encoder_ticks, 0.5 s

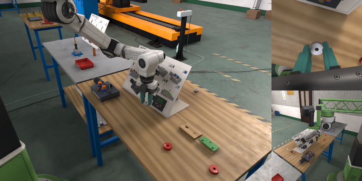R joints -2 49 92 107 -49 -99 70, 502 -343 108, 1 0 -100, 12 -99 0, 28. Torso joints 596. Base. Camera -229 -779 695, 70 48 -52, 57 -82 0
2030,2605,3099,3268,1486,918,2844,28,596,0,0,2048

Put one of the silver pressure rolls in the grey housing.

1775,2665,3179,3350,1437,943,2974,1,596,0,0,2048
